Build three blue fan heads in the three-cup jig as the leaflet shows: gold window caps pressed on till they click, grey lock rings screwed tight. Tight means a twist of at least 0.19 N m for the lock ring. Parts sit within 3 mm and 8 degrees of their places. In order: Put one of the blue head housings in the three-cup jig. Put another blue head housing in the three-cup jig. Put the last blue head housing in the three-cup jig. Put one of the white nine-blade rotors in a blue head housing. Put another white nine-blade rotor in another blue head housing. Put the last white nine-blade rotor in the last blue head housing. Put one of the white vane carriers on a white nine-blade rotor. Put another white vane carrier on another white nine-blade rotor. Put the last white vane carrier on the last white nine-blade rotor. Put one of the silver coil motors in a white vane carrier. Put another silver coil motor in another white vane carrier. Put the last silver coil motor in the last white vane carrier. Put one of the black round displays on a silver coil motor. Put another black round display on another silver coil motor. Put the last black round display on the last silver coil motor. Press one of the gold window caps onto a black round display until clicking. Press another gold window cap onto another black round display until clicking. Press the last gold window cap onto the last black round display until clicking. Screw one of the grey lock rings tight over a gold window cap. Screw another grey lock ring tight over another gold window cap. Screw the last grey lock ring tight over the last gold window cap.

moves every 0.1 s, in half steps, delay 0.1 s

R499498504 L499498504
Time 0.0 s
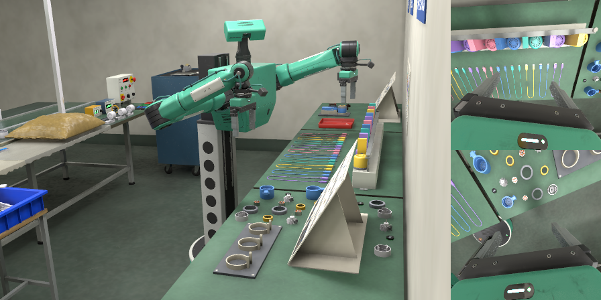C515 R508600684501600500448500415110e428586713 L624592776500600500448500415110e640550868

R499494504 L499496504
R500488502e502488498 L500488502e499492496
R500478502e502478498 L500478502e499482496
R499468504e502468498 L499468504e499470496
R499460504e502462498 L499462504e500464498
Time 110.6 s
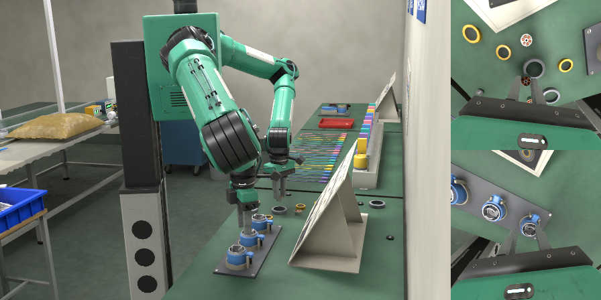C515 R503643565500600500528500404040e494557478 L536655659500600500424500435022e551559738

L462468394500462500500
L462470394500462500500
L462474394500462500500
L464480398500462500500
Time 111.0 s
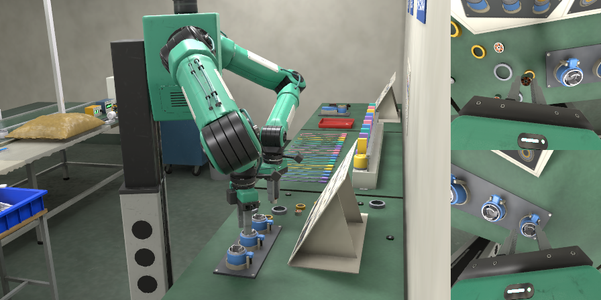C515 R503643564500600500528500404040e494557478 L529650639500600500442500418022e554567724

L465488408498466500500
L472498425498474498500
L477504445498482498500
L486504469500488500500
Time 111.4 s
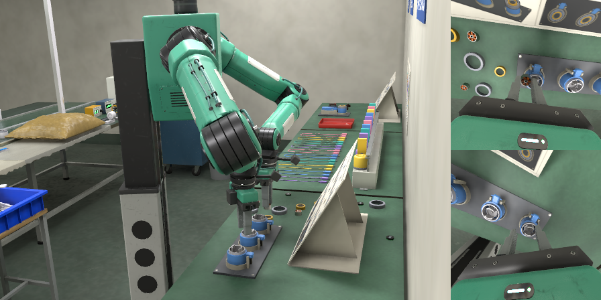C515 R503643564500600500528500404040e494557478 L523647620500600500464500407022e553576706

L493502488
hold
hold
hold
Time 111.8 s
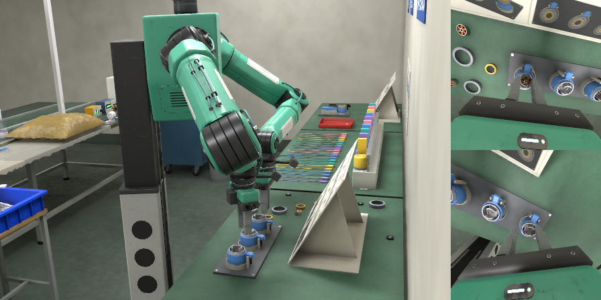C515 R503643564500600500528500404040e494557478 L521648615500600500469500405022e552579701

hold
hold
L498498504
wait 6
L488500505
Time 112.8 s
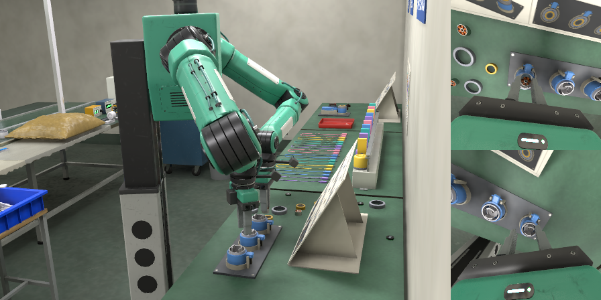C515 R503643564500600500528500404040e494557478 L521648616500600500469500405022e552579702

L478500507
L476500507500498500500
L478502507
L484504505
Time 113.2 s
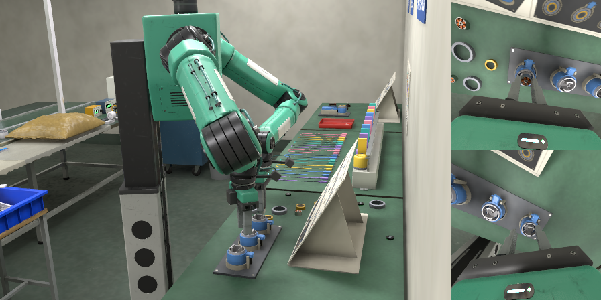C515 R503643564500600500528500404040e494557478 L518648616500600500469500405022e551580702

L490506505
L494512502
L496516502
L498520502
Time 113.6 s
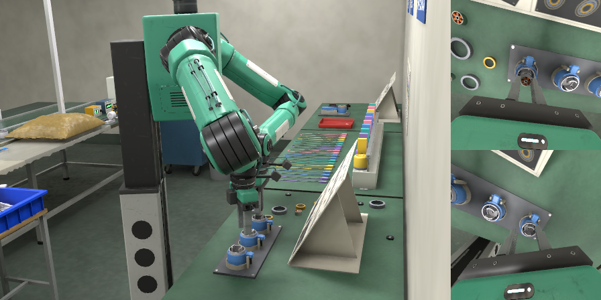C515 R503643564500600500528500404040e494557478 L516650617500600500469500405022e550581702

L500522502
L498522502
L498518502
hold
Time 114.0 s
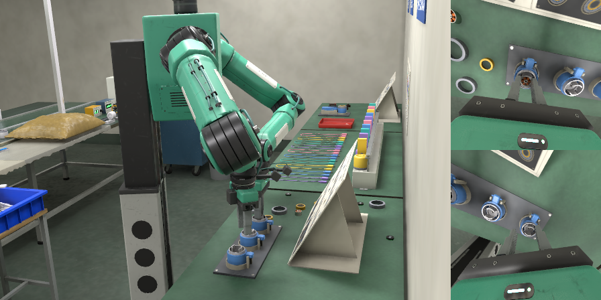C515 R503643564500600500528500404040e494557478 L516655617500600500469500405022e549582702

hold
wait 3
L498502502498500500511
hold
hold
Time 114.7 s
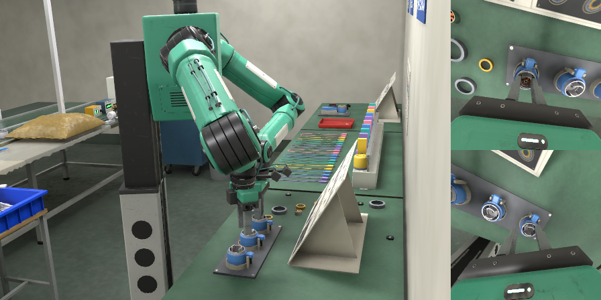C515 R503643564500600500528500404040e494557478 L516655617500600500469500405023e549583702

hold
R499500512500498500500 L498494502
R502500532 L500476502
R505504562498496498500 L513460513
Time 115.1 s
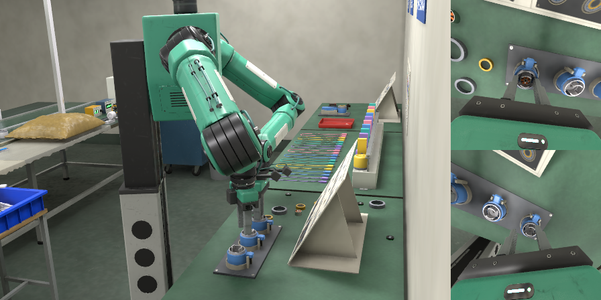C515 R503643566500600501529501404040e495557479 L516655617500600500469500405033e549583702

R509506590498494498500e570580568 L532458534500498500500
R512508610500494500500e579590588 L555468557500498498507e516464565
R514508615500494500500e574588600 L572482572e511458584
R512508617500494500500e566582607 L580494580500498500500
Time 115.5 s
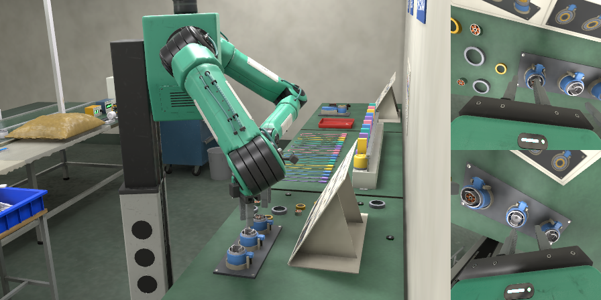C515 R505645585500600500533500405040e507573491 L524647625501600500470500405040e552577710

R510506618500494500500e558572613 L582500580
R510508616500496500500e552564615 L583502580500498498500
R512510615500496500500e544556616 L583502580500498498500
R514510613500494500500e538546614 L583502582
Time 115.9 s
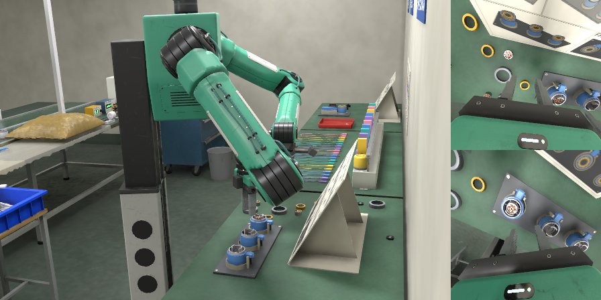C515 R509647612500600499536500407040e522592521 L544647644501600499471500404040e552565732

R512510608500494500500e532536608 L585502579500498500500
R512512604502494498500e526530605 L585504579500498498500
R512516604502494498500e520524601 L582504578500498498500
R514520605500494500500e516518603 L584504575500496498500
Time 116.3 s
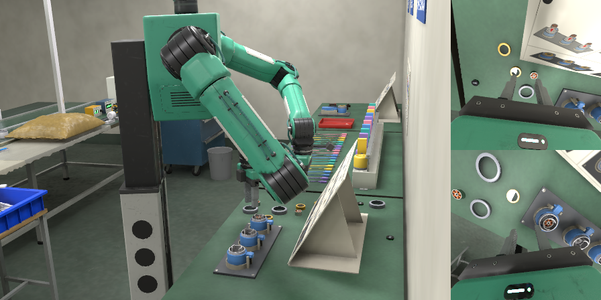C515 R511650632500600500540500408040e526597538 L560648659501600499472500404040e549558743

R514522607500494500500e512514606 L588506571
R516524609502494500500e508510606 L595512561500496498500
R514524609502494500500e504506604 L601518545500494500500
R514524605502494498500e500502602 L605524520502494500500
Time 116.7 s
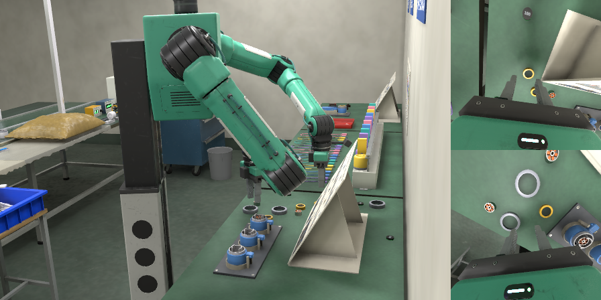C515 R515655655500600499544499410040e528601561 L579650673502600499475499403040e547553750

R513522595502494498500e497498592 L606530494502496500500
R510518578e496494574 L599530475
R507512556502496500500 L590530467500498500500
R504506532 L572524468
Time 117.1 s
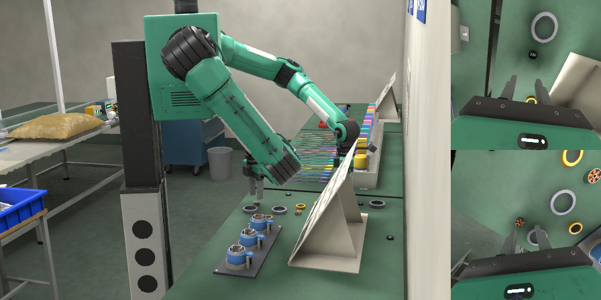C515 R518660673500600499547499412040e528600581 L601657672501600499478499402040e552555740

R501502512 L551518473
L529508482
L510502491
L500498496500500500500
